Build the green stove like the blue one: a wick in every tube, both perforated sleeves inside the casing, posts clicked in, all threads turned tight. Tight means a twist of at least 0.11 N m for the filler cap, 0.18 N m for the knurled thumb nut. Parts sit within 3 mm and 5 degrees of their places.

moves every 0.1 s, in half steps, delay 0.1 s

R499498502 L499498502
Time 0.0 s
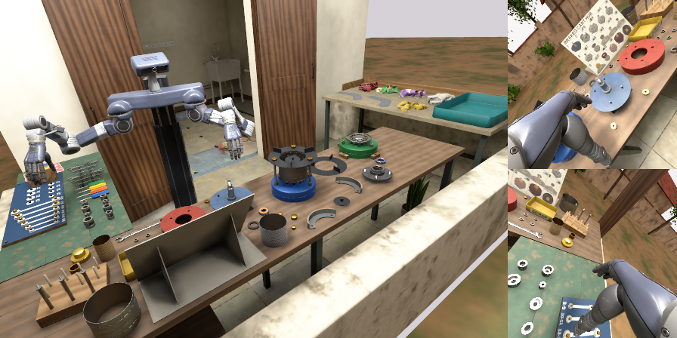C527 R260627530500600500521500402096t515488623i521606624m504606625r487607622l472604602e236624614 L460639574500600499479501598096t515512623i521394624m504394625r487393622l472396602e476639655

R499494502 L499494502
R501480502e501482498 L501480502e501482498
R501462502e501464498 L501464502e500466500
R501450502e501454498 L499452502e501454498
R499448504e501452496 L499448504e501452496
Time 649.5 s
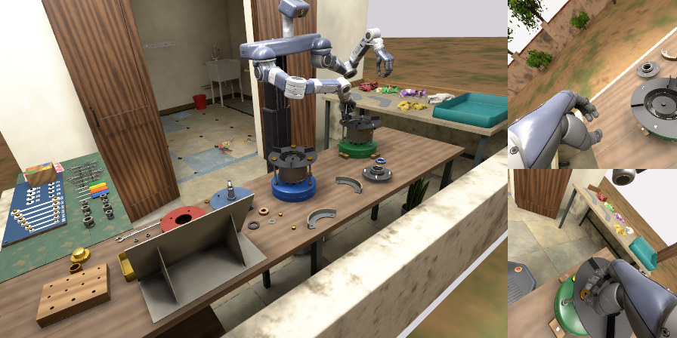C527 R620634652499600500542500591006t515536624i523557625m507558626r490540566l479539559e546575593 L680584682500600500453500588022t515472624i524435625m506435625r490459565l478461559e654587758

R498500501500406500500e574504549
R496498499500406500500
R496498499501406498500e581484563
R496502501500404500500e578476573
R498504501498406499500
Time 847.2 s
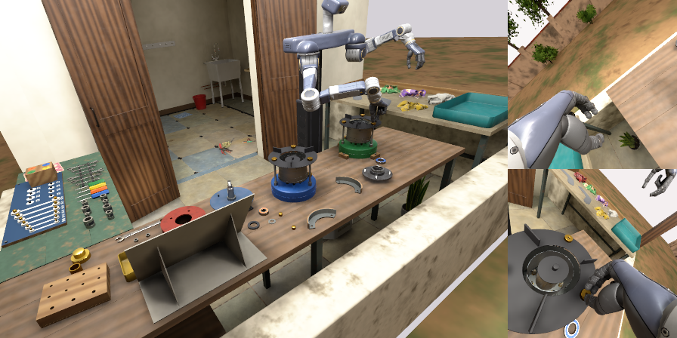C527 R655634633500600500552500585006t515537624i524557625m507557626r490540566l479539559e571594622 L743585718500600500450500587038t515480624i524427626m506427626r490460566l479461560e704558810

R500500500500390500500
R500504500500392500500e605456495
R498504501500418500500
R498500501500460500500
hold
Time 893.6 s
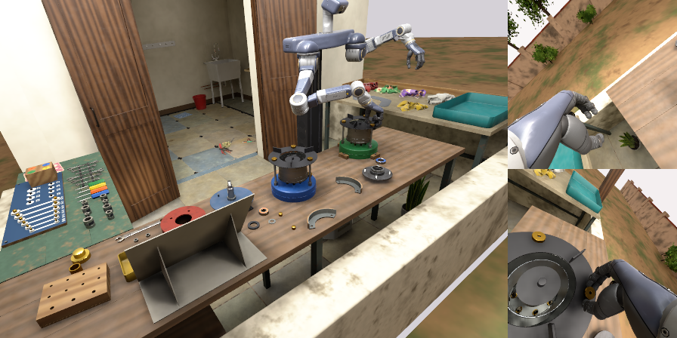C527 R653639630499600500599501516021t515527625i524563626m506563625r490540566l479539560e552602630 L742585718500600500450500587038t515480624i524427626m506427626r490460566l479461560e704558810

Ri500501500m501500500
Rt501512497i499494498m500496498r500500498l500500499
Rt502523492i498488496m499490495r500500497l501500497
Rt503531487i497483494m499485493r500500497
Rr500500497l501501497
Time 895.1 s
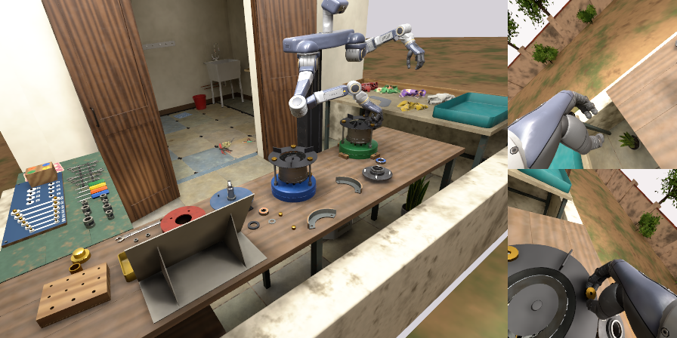C527 R653639630500600500597500477015t508531624i524559625m507562625r490541557l478541552e551607634 L743585718500600500450500587038t515480624i524427626m506427626r490460566l479461560e704558810

hold
Rt515530487r500501499
R499502498500508500500
R498502499500540500500t516530487
R499502502500576500500
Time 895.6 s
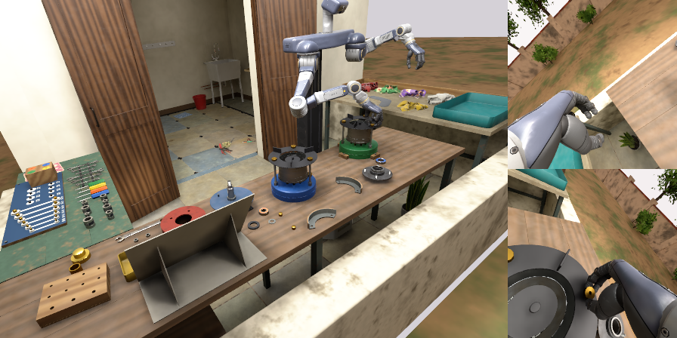C527 R652639630500600500594500465014t510531623i526560625m505559624r490542556l478542551e552609635 L742585718500600500450500587038t515480624i524427626m506427626r490460566l479461560e704558810

R501502502500594500500t515530487i495486494m500488494
R500502500500592500500e572536517
R499502498500560500500i496487495m500484493
R497502495498526499500
Rt516531487m499483492
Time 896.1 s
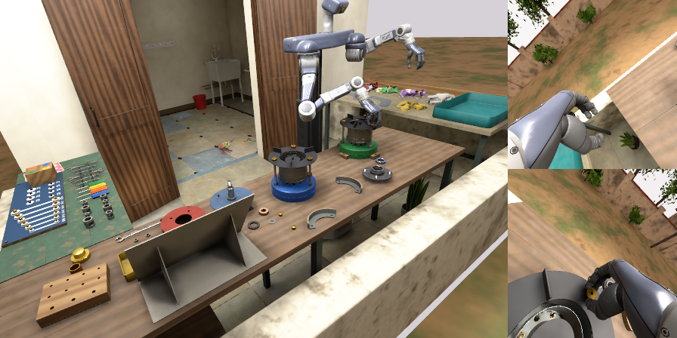C527 R653639630501600500558500419015t510531623i525558624m506563625r490542556l478542551e564616639 L743585718500600500450500587038t515480624i524427626m506427626r490460566l479461560e704558810

hold
Rt516528489i497490496m500484493
Rt508513497i498495499m501493498
Rt500499500i500501500m501500500
Rt500498500i500502500m500502500
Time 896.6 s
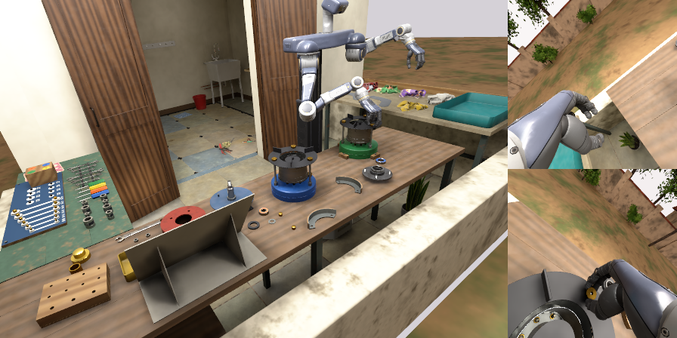C527 R653639630501600500558499418016t509530624i525558625m506563625r490542556l478542551e564616639 L743585718500600500450500587038t515480624i524427626m506427626r490460566l479461560e704558810

R495502497t501498500i500503500m500503500
Rt501497500i500503500m500504500
Rt502491500i500510500m500509500r500498502l500499502
Rt504490500i499511500m500510500r500498506l500499503
Rt505490500m500510500l501497504
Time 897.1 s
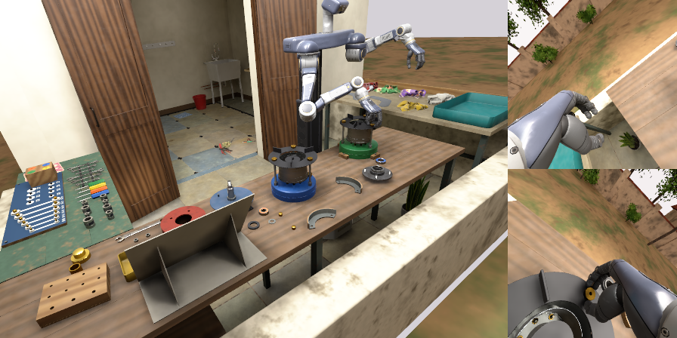C527 R653639630501600500557499418034t512522623i525569625m506572625r490541559l478541553e564616639 L743585718500600500450500587038t515480624i524427626m506427626r490460566l479461560e704558810

Rt505493501m500502500l501499505
Rt504496501m500498500r500500502
R498500501500500500500t502500501r500500502l500500503
Rt500503500r500500502
Rt499502500r500500503l500500502
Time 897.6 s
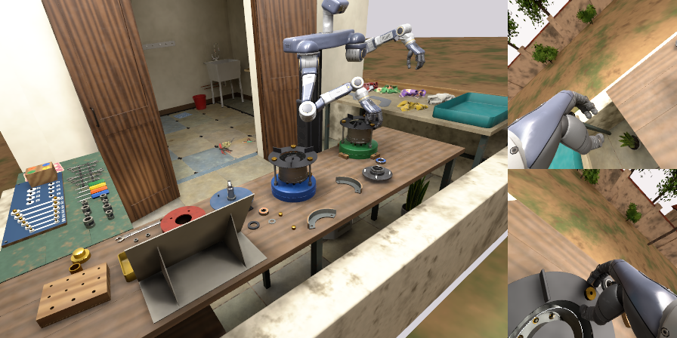C527 R653640630500600500557500418042t516517624i524573625m506574625r490540564l478539559e564616639 L743585718500600500450500587038t515480624i524427626m506427626r490460566l479461560e704558810

Rt500513498i499495500m500495499r500500501l501500500
Rt501524495i498490498m500489497r500501498l501500497
Rt502531491i498486497m500487496r500500497l501500497
R498498499t501527493i499488497m500490496r500500498
R498488499t501520496i499493499m500494498
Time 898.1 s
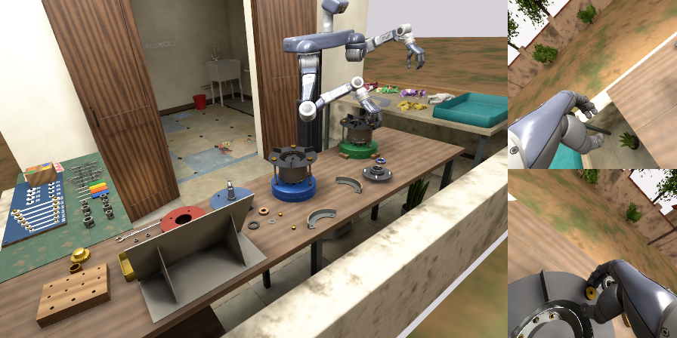C527 R653639630500600500557500418037t516519624i523572625m506571625r490540563l479539557e565616639 L743585718500600500450500587038t515480624i524427626m506427626r490460566l479461560e704558810

R498476499t500504499i500503500m500504500r500500502l500500502
R498466499t499485501i501514501m500515502
R496462499t498479502i501516501m500516502r500500502
R483452495r500500502l500500502
R467438491t500495500l500500501e494476478
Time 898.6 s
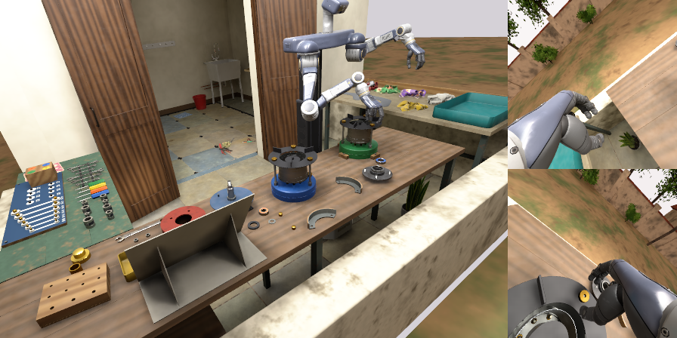C527 R652630629500600500557500418058t515511625i524583626m506583625r490540565l479539559e567614636 L743585718500600500450500587038t515480624i524427626m506427626r490460566l479461560e704558810

R443438481e469476484
R424450474e447486498
R413466470
R411476470
R426480476
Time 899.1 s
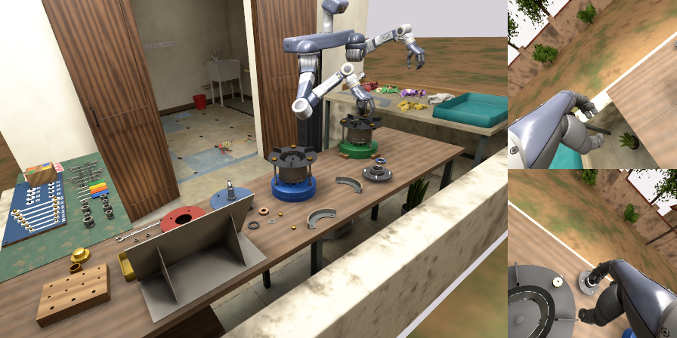C527 R633618622501600500557499418059t515510625i524584626m506584625r490540566l479539560e552611638 L743585718500600500450500587038t515480624i524427626m506427626r490460566l479461560e704558810

R447480482
R470488490
R488496497
hold
hold
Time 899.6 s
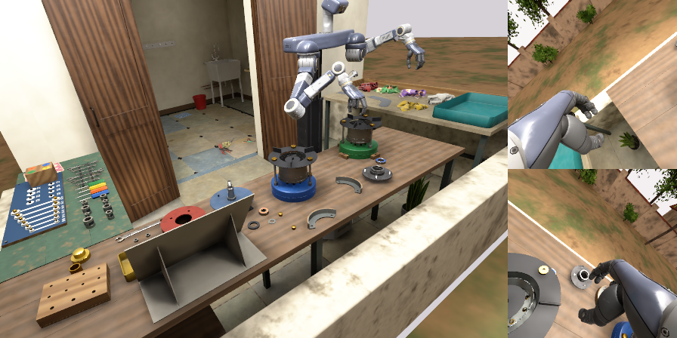C527 R625616620500600500557500418059t515510625i524584626m506584625r490540566l479539560e547611641 L743585718500600500450500587038t515480624i524427626m506427626r490460566l479461560e704558810

R498498501
hold
hold
hold
R498500499
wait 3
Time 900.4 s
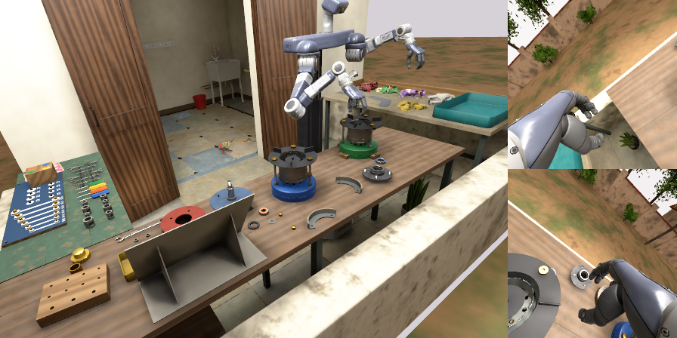C527 R625616619500600500557500418059t515510625i524584626m506584625r490540566l479539560e547611640 L743585718500600500450500587038t515480624i524427626m506427626r490460566l479461560e704558810

hold
hold
hold
hold
hold
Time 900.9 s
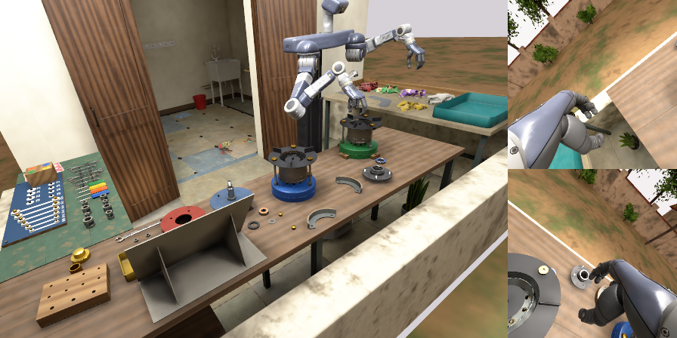C527 R625616620500600500557500418059t515510625i524584626m506584625r490540566l479539560e547611640 L743585718500600500450500587038t515480624i524427626m506427626r490460566l479461560e704558810

done
